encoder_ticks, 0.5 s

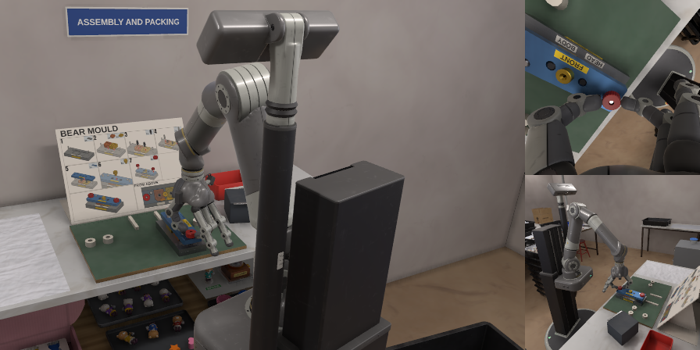R joints -49 12 -60 123 -3 60 128, 468 -49 66, 0 0 -100, -96 -28 0, 29, tips 0 -28 158, 30 108 170, 0 23 160, -30 103 173. Torso joints 596. Base. Camera -639 729 812, 67 -63 -38, -66 -75 6
1492,2180,1363,3451,2012,2732,3508,29,0,-28,158,30,108,170,0,23,160,-30,103,173,596,0,0,2048

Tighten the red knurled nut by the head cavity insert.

1612,2153,1497,3450,1969,2725,2877,35,0,-30,157,30,116,164,0,28,160,-30,115,165,596,0,0,2048
